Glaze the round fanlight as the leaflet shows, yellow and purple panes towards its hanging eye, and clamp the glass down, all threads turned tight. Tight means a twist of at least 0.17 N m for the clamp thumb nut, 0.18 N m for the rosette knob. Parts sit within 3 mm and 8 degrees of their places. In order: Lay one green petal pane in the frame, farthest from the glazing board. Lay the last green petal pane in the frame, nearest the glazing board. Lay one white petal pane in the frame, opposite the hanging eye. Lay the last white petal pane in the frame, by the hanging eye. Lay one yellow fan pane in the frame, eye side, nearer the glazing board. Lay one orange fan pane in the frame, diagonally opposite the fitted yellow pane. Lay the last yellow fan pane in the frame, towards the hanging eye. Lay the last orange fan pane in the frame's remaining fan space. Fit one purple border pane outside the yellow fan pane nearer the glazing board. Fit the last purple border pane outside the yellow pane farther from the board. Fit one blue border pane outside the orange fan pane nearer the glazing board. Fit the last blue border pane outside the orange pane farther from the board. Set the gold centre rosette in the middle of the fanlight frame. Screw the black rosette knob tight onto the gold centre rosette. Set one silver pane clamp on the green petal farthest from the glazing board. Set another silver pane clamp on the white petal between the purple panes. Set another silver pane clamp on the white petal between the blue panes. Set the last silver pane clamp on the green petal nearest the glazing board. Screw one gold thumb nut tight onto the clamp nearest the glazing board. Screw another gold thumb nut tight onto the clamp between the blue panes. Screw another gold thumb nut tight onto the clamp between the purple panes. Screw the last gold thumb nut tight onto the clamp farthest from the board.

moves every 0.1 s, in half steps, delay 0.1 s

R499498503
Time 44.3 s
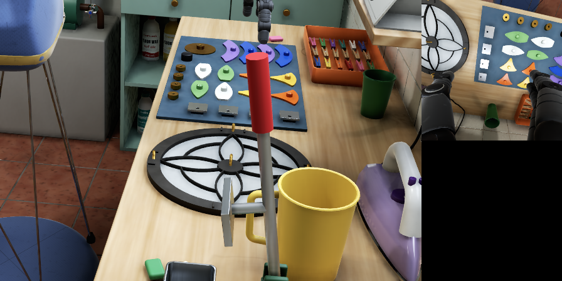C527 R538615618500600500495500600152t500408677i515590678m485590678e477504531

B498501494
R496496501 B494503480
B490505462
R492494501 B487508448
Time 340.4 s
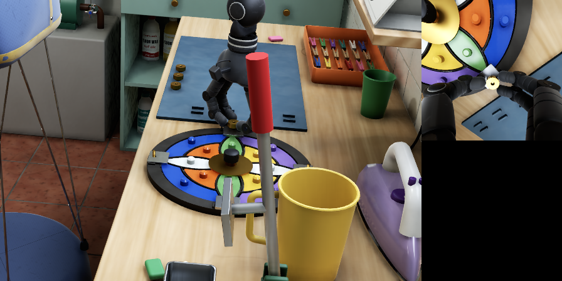C527 R527664586499600500427500568020t500478658i515521660m485521660e456541516

R500498504499404498500
R500498504499404498500
R500496504500402500500e501484508
R499496503500404500500
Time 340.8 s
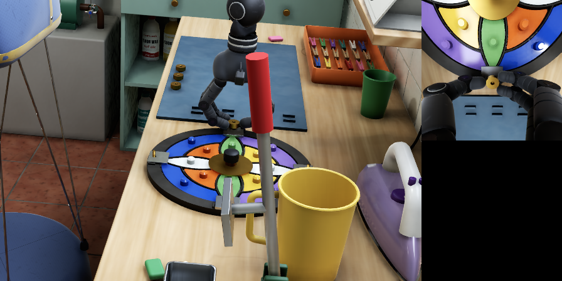C527 R528664587500600500400500503020t500478658i515521660m485521660e456537517

R497496503500404500500e501482508
R497498503502402499500
R497498503502402499500e502484510
R496498502500402500500
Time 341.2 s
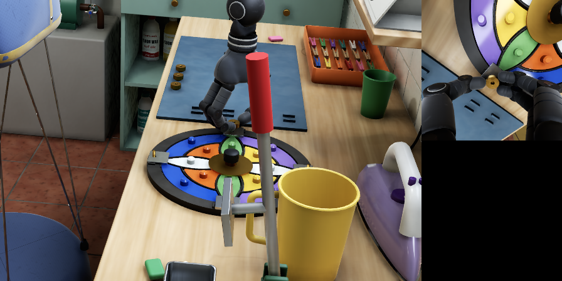C527 R527664587500600500422500437020t500478658i515521660m485521660e456533519

R499494503500402500500
R499496503500404500500e501482508
R497498503502404499500t500502500m500499500
R496496502502402499500t500503499i500498499m500498499e500480511
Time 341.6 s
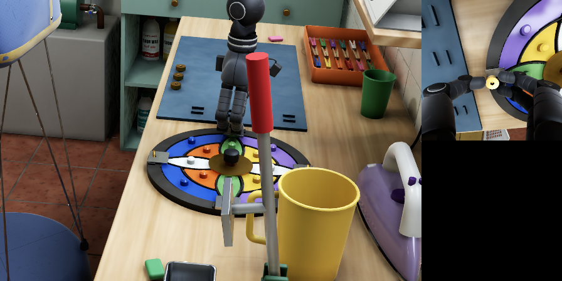C527 R527664587500600500483500402020t500477658i515521660m485521660e457528522

R496496502500402500500t500505498i500496499m500496499
R496496502500402500500t500509495i500493497m500493497
R498498501502402499500t500513493i500491496m500491496e500482511
R497498499502446499500e496514491
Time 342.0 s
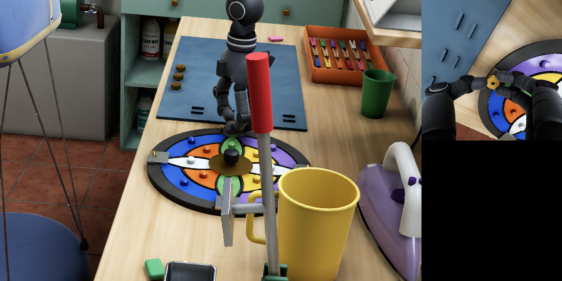C527 R527664587500600500552500415013t500481657i515517658m485517659e457523524

R500496500499522498500t500512495i500492497m500491497e497546475
R500498500500578500500m500491496
R500498500500598500500i500491496
R500498500500600500500m500491495e500524489
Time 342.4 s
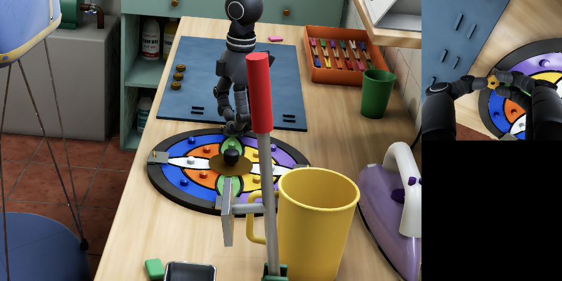C527 R527664587500600500535500406012t500482657i515517659m485517659e456528521

R500498500500600500500
R500498500500600500500
R500498500500598500500
R500498500500598500500e500524491
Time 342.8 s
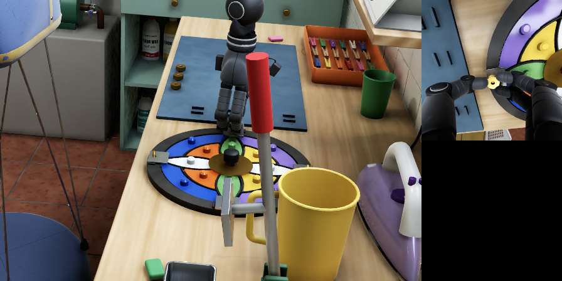C527 R527664587501600500464500407012t500482657i515517659m485517659e456532519

R500498500500600500500
R497498499500600500500t500510495i500492496m500491496
R497498499500600500500e500526491
R497498499500598500500
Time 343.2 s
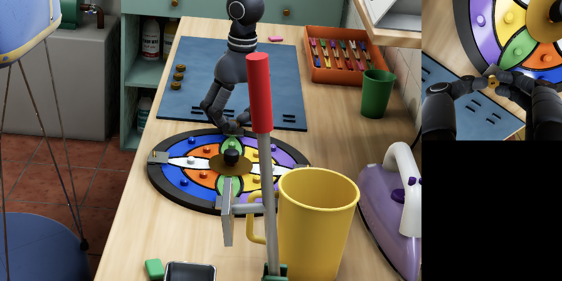C527 R528664587500600500416500446012t500482657i515516659m485517659e456537517

R498498501500596500500e498506496
R497500499500592500500
R498498501498590501500e501510497
R498498501498594501500
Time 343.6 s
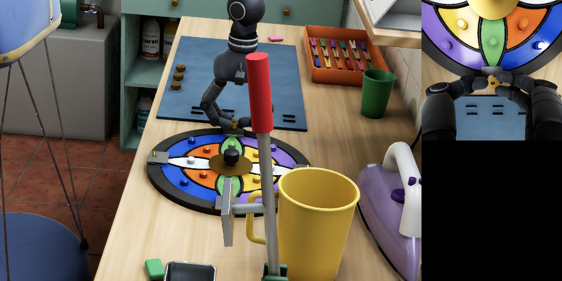C527 R528664587500600500402500521012t500482657i515516659m485517660e456539516

R496498502498596501500e498520490
R496498502499596498500
R496500502499596498500e499520494
R496498502498596501500
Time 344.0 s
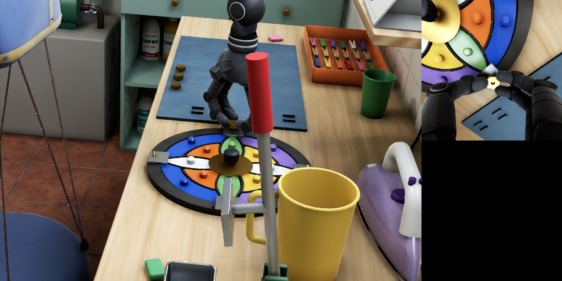C527 R527664586500600500440500580012t500482657i515517659m485517660e456542515

R496498502498598501500
R497500503500598500500e496520491
R497498503500598500500t500509496i500493496m500492495
R497498503498598501500
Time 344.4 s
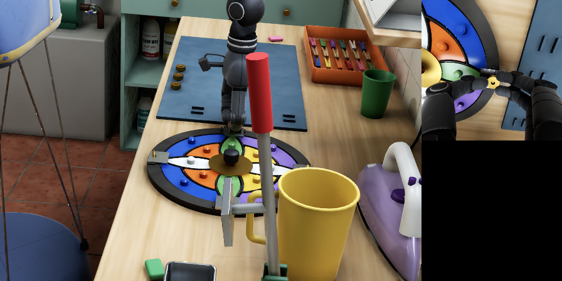C527 R527664586500600501507499600012t500482657i515517659m485517660e455546513

R499498503498598501500e504518498
R499498503498596501500
R499498503497598499500
R499498503498598501500e500518496
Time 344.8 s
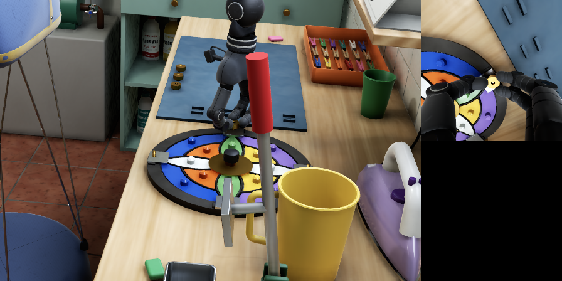C527 R527664587500600500571500570012t500482658i515517659m485517659e455549512

R499498503500596500500
R501498502500598500500t500506498i500495498m500495498e498516495
R501498502498598501500t500501500i500499500m500499500
R501498502498596501500t500499500i500501500m500501500e501514497
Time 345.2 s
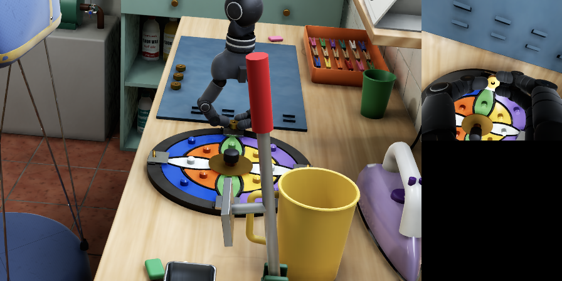C527 R527664587500600501600500506012t500482658i515517659m485517659e455552511

R501498502500566500500t500497500i500503500m500503500
R501498502500526500500
hold
R499498503
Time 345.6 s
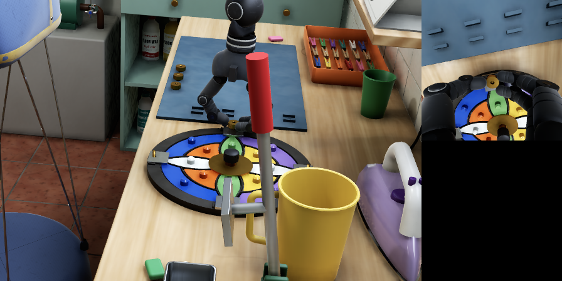C527 R527664587500600500595500468018t500478658i515519659m485519659e455554511

R498498501500496500500t500500499
R498496501500468500500
R498496501500430500500e497490499
R498496501500408500500t500501500
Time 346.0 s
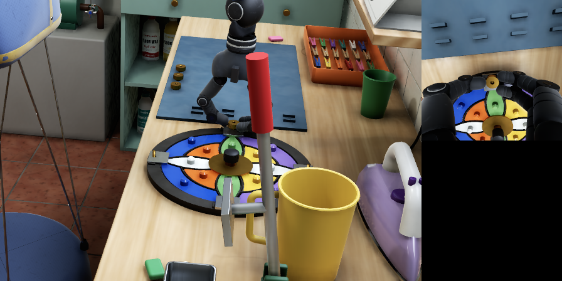C527 R527664587500600500599500484019t500478657i515519659m485520660e455554511

R499496503500402500500t500501500
R499498503500402500500e502490504
R500498500500404500500
R500496500502402499500e500486504
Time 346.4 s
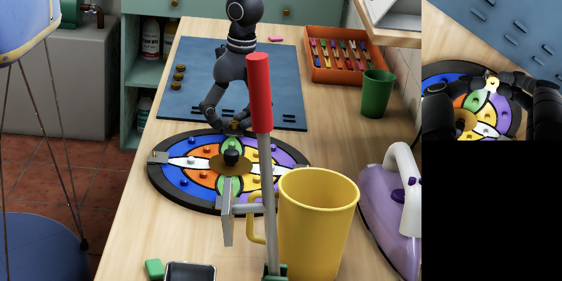C527 R527665587500600500585500552018t500479657i515520659m485520660e455551512

R499498503502402499500
R499496503500402500500
R501496502499402498500e503486507
R501498502500404500500
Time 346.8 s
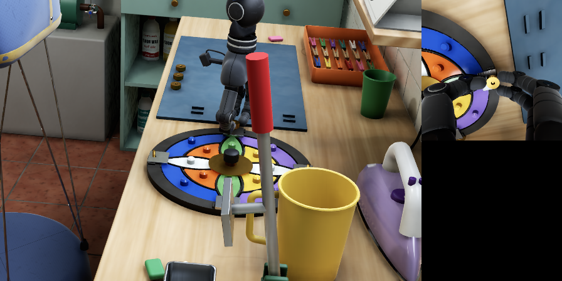C527 R527664586499600500529500596018t500479657i515520659m485520660e455548513

R499498503500402500500
R499498503500402500500t500499500i500501500e502488505
R499496503500404500500t500499501
R500496504500402500500e500480504
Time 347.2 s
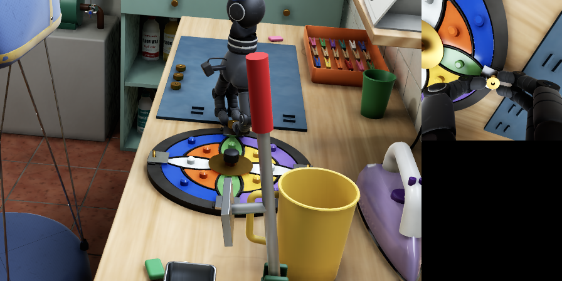C527 R527665586500600500459500591019t500478657i515520659m485520660e456545514

R499498503502404499500
R499496503502402499500m500501500
R499496503500402500500e500484504
R500496504499402498500
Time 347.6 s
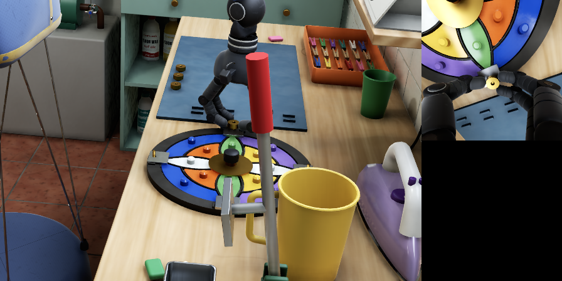C527 R527665587500600500409499542020t500478658i515520659m485520660e456541515

R500496504499402498500e501480508
R497498503500402500500i500500501
R497496503500404500500
R497498503500404500500e501486506
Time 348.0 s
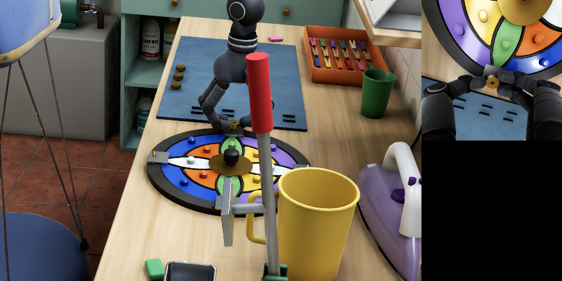C527 R528665587500600500404500472020t500478658i515521660m485521660e456536518

R499496503502402499500
R499496503502404499500e499480507
R496498502500404500500
R497498503500404500500
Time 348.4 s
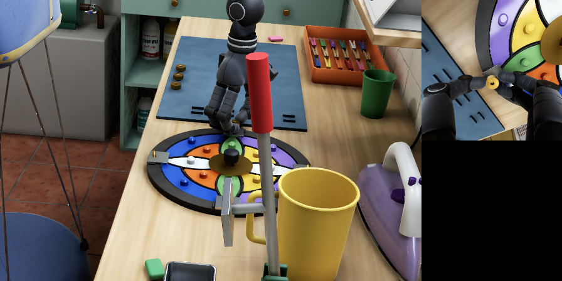C527 R527664587500600500446500416020t500478659i515521660m485521660e456532519

R497496503500402500500t500501500i500499500
R498496501500404500500t500503499i500498499m500499500e499480507
R496496502502404499500t500505498i500496498m500497499
R496496502500404500500t500500501i500495500m500496500
